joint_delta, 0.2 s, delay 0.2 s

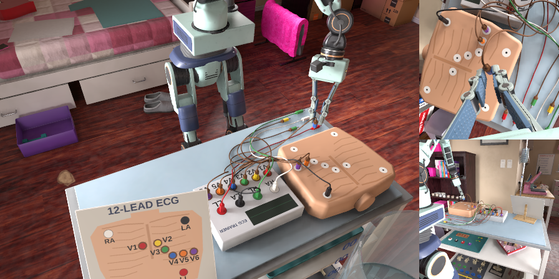R joints -7 39 14 98 -40 40 103, 595 95 207, 25 -21 -94, -82 -57 -9, 13. Torso joints 422. Base. Camera 1157 -542 860, -65 31 -69, 43 90 0

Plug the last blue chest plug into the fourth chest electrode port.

R361551367517274440691487 B500500500
